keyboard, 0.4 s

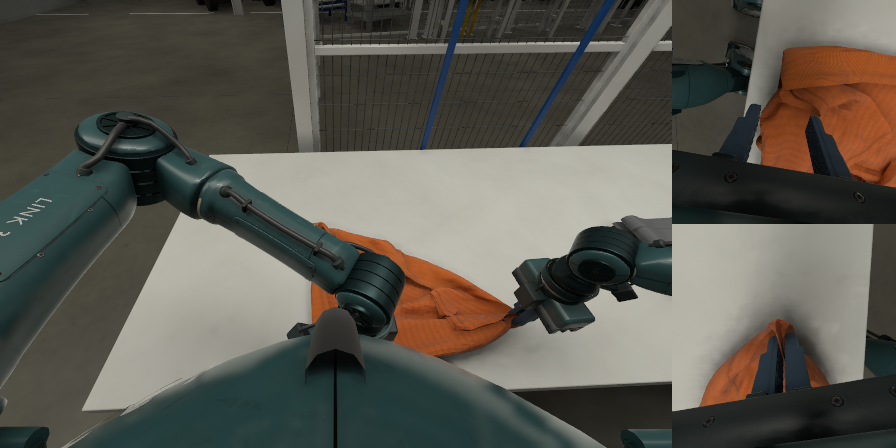R 352 493 203, 0 100 1, 9 1 -100, 5. L 36 461 134, -1 100 0, -7 0 100, 47. Base. Head 0 48. Camera 1361, 0 74 67, 100 0 0

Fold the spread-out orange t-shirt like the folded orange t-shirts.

R> x3 L> d6 f2 s2 e2
